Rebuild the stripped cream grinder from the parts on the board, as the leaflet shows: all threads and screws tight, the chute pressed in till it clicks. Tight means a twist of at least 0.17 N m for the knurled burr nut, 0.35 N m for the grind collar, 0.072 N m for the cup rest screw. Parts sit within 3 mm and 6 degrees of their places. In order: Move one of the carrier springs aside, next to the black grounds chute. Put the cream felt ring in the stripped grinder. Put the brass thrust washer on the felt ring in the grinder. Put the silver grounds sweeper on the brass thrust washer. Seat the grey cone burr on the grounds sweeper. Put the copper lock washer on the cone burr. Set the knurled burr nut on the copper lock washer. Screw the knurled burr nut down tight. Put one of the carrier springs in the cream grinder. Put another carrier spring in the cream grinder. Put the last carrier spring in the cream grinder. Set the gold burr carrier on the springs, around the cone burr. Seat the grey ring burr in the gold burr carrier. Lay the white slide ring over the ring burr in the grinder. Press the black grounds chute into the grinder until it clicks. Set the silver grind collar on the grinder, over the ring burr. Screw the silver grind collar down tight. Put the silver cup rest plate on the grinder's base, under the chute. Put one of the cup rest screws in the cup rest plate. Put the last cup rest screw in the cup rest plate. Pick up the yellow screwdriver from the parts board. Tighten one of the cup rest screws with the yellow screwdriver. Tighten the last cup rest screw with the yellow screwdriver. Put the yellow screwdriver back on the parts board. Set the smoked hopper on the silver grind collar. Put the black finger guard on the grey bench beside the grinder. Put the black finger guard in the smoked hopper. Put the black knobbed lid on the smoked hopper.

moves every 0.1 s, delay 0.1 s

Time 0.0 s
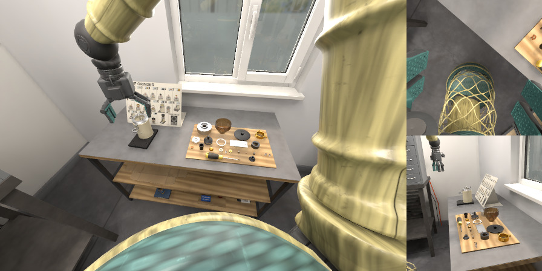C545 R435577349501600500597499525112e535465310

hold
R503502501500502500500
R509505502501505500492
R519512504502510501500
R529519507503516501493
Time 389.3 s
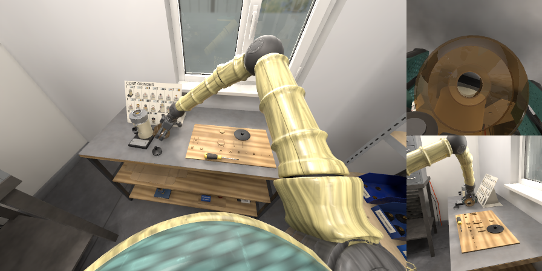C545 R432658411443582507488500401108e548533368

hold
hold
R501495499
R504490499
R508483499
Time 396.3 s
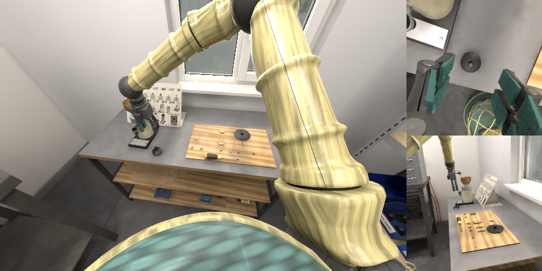C545 R431625381502600508599500485053e529504350

R499545501495500501495e494530518
R499542500495500501500e495529517
R499534500496500501500e496524513
R500523500e498516508
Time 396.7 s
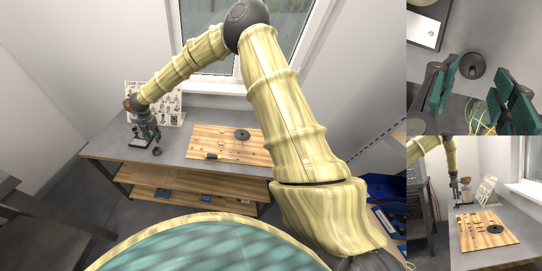C545 R430643381501600501599500486048e527516357

R500512500499500501500e499508504
Re500503502
R500500500500500500497
hold
hold
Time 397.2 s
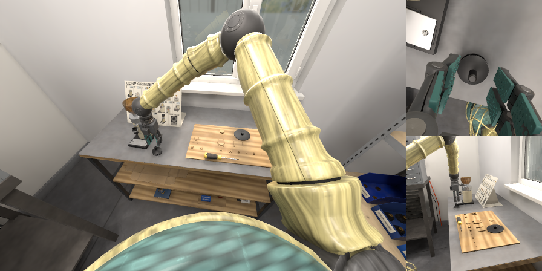C545 R430646381500600500599500486048e526518359

hold
hold
hold
hold
R500505500500500500485
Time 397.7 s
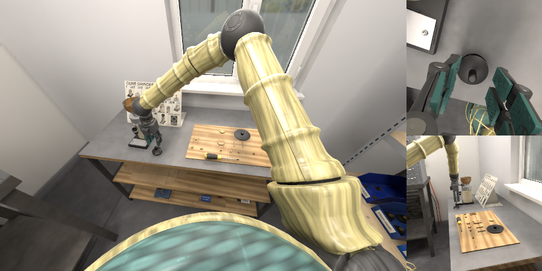C545 R430646381500600500599500486045e526518359

R501510500500500500481
R501514500
R500514500
R499514500
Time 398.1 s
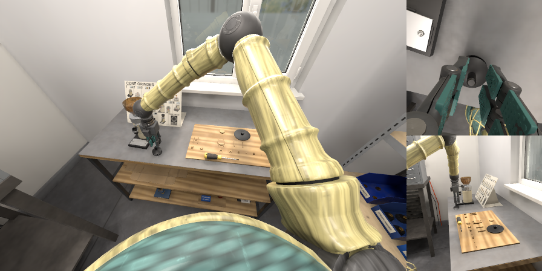C545 R431650381500600500599500486026e525520359

R499512500e498508503
R500509500e499506503
R501505500e500503502
R500502499
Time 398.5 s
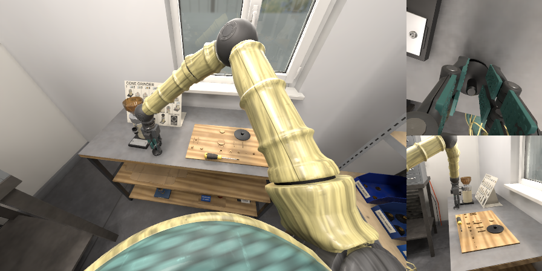C545 R431655382500600500599500486026e524523360

hold
R500500500500500500483
hold
hold
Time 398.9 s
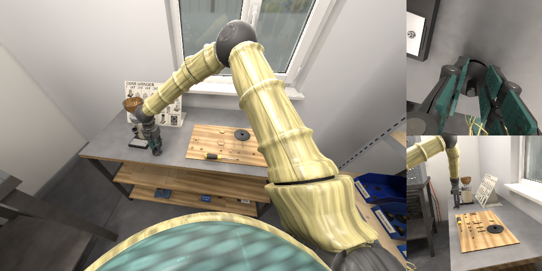C545 R431656382500600500599500486024e524524361

hold
R500499499
R500496499
R500493500
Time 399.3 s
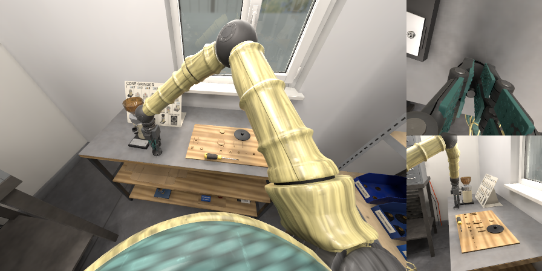C545 R431655381500600500599500486013e524524361

R500488500
R500484500
R500485500
R499489500
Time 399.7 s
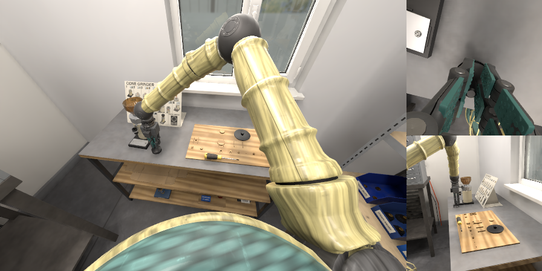C545 R431650381500600500599500486013e525521359

R499495500e503500500
hold
hold
hold
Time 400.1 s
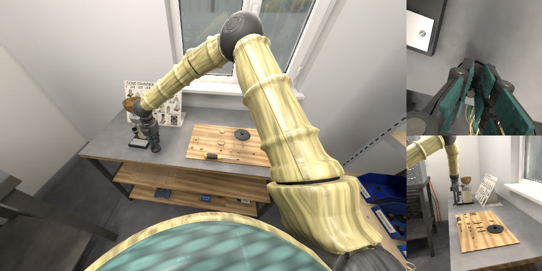C545 R430648381500600500599500486013e526519359

R500494500
R500486500
R499473501e507488495
R498462502e510484494
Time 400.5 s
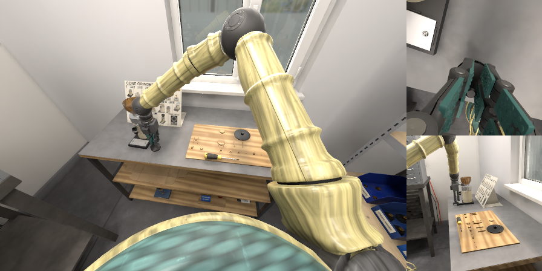C545 R431644382500600500599500486013e527518358

R498454502e512480492
R498450502e511479490
R498448502e511480489
R497448503e510481489
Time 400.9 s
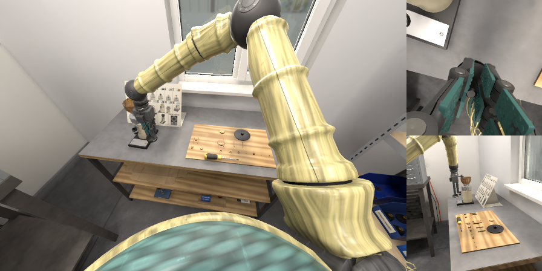C545 R430624383500600500599500486013e532510355

R497448503e509482489
R497448503e507482489
R497448503e506483489
R495450506e503486490
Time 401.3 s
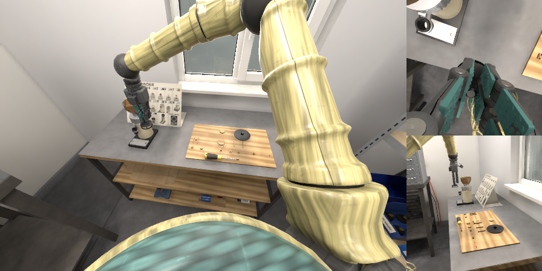C545 R428598384500600500599500486013e536500349

R488456516e493494494
R480465526e481503499
R474481535500501499500e470514504
R470494540500502500500e462522507
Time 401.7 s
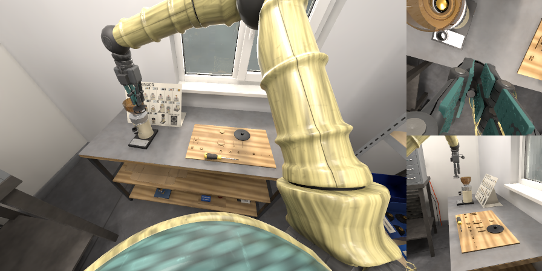C545 R421583395500600499599500485013e529501348

R468500543501502500500e458527508
R469502542501502500500e457530507
R471506538e458532505
R475512532502501500500e463532504
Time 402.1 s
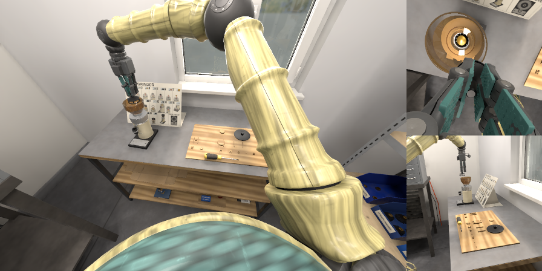C545 R410583411500600498598499483013e515510351

R484521521502501500500
R492529511
R498532504
R499532501
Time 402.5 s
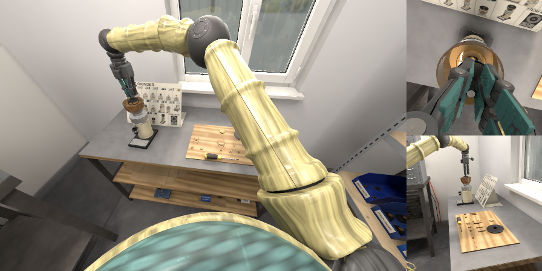C545 R404592418501600500598499482013e504521353

R499525500
R499517500
R500508500
hold
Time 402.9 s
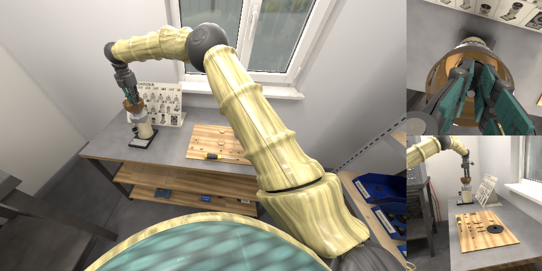C545 R404602419500600500598500482013e504525354

hold
hold
R499502499
R499504499
R499506499
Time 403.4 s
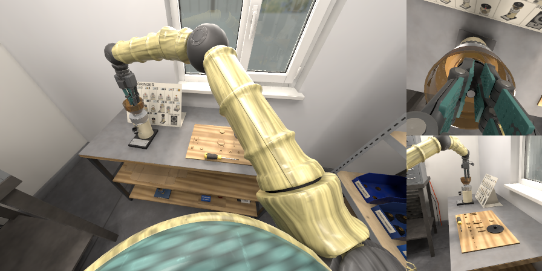C545 R403603419500600500598500482013e503525354

R499505499e502505503
R500503499e502504503
hold
R500500500
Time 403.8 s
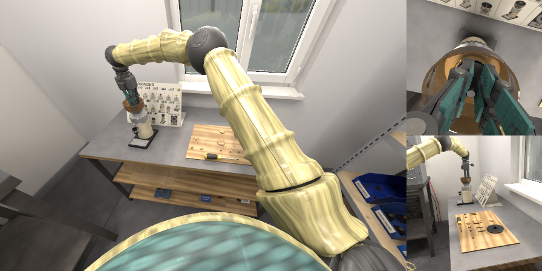C545 R403604418500600500598500482013e504526355

hold
R500500500500500500510
R500500500500500500508
hold
hold
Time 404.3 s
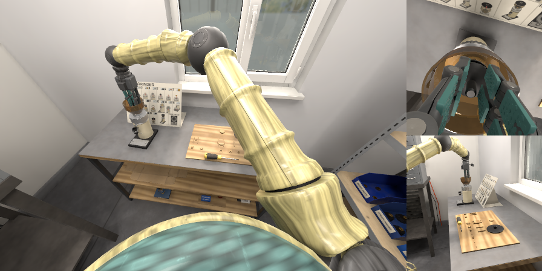C545 R403604418500600500598500482021e504527355

R500499500
R500493500
R501485500
R503473499
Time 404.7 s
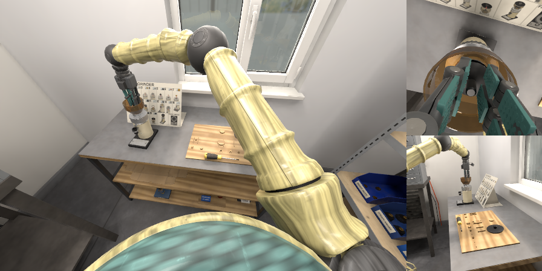C545 R403602418500600500598500482021e504526355

R509465498500500500503
R526470498e527477499
R543482499e544476504
R552496500e552480506
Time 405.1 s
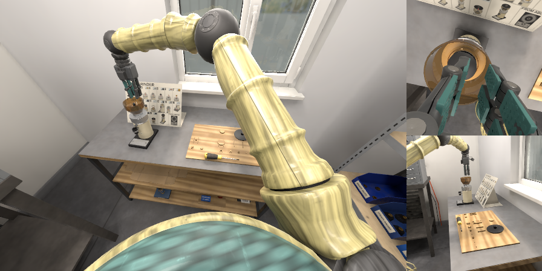C545 R414590418500600500598500482024e515516354

R553505499e552484505
R552512498500499500500e551488505
R551515498500499500504e548491504
R551518498e546494503
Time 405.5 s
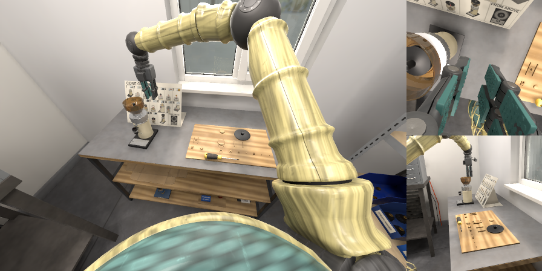C545 R436594417500600501598501482025e537510356

R550519499499500499505e544497502
R550520498499499499500e543500502
R549520498e542500500
R550520498e542501499
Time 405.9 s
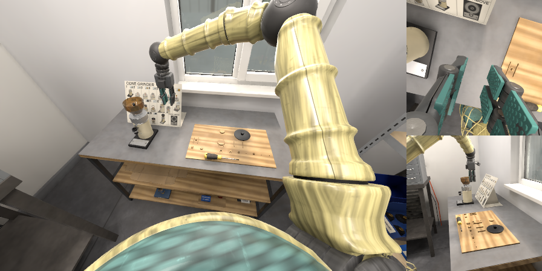C545 R455602416500600500599500483030e552509356

R550519499500500500503e542502498
R549520499e541503497
R550520498e540505496
R549519498e539506495
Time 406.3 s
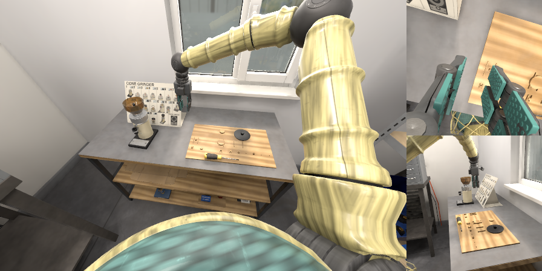C545 R480612416499600501599501483033e575510354

R550519498499499499504e539507494
R550520499e538507493
R550521499e538508492
R550520498e539509491
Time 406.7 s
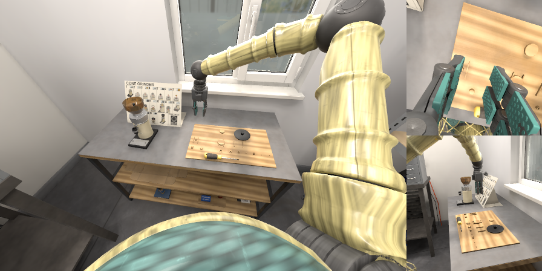C545 R499619415500600500599500484037e588512352

R549520498500500500503e538510490
R550520498e537511489
R550519498500499499500e537512488
R549519499e536513488
